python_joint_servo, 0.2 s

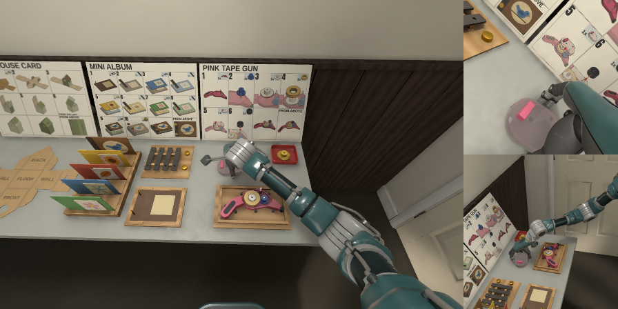R joints 36 18 -53 84 15 -64 41, 593 4 20, 0 0 -100, 98 18 0, 79, tips 15 0 124, 24 93 125, 6 94 126, -10 40 66, -21 39 59. Torso joints 750. Base. Head 0 52. Camera 129 -2 684, 61 0 -79, 0 -100 0
arm.servo_j([0.624, 0.306, -0.926, 1.459, 0.258, -1.125, 0.708])
arm.gripper.move(0.079)
arm.move_thumb(0.015, 0.000, 0.124)
arm.move_index(0.024, 0.093, 0.125)
arm.move_middle(0.006, 0.094, 0.126)
arm.move_ring(-0.010, 0.040, 0.066)
arm.move_little(-0.021, 0.039, 0.059)
torso.move(0.750)
base.move(0.000, 0.000, 0.000)
head.move(0.000, 0.906)

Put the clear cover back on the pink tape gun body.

arm.gripper.move(0.071)
arm.move_thumb(0.015, 0.005, 0.124)
arm.move_index(0.024, 0.087, 0.125)
arm.move_middle(0.006, 0.089, 0.126)
arm.move_ring(-0.010, 0.040, 0.065)
arm.move_little(-0.021, 0.039, 0.058)
